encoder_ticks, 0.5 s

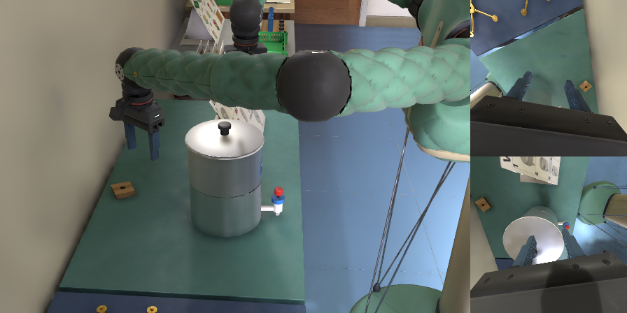R joints 115 32 -116 122 -78 69 157, 619 -37 370, 0 0 -100, -96 -27 0, 52. L joints 108 44 -116 94 101 -76 -79, 845 271 343, 0 0 -100, 82 -58 0, 67. Torso joints 731. Base. Camera 551 1469 1058, 5 -85 -52, -100 -6 0
3361,2412,733,3432,1164,2836,3834,52,3273,2549,733,3120,3203,1183,1146,67,731,0,0,2048

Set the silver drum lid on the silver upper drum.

3384,2472,729,3480,1168,2859,3821,52,3272,2549,733,3118,3203,1183,1144,67,732,0,0,2048
